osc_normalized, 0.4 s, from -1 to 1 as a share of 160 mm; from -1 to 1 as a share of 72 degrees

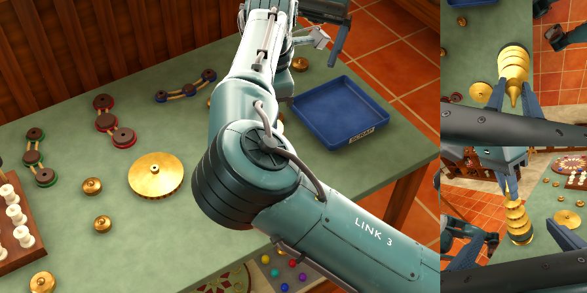R 450 -178 287, -6 86 -50, 100 7 0, 110. L 441 -32 261, 0 0 -100, -65 76 0, 27. Base. Camera 195 504 891, 35 -54 -77, -87 -49 -5

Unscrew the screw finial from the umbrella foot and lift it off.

[0.000, 0.000, 0.000, 0.000, 0.000, 0.000, -1.00, 0.001, 0.005, 0.001, 0.006, 0.003, 0.619, 1.00, 0.000, 0.000, 0.000]
